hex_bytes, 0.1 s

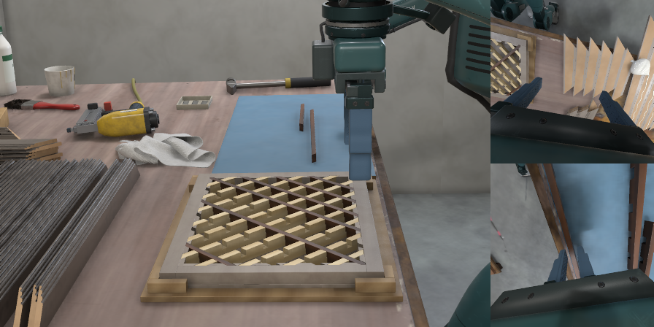R 246 485 1826, 0 100 0, -100 0 8, 20. L 106 250 815, 0 100 1, -8 1 -100, 110. Base. Camera 516, -1 30 95, 100 4 0

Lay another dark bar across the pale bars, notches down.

7FE7FE816800800800D14800800800800800800000800800800
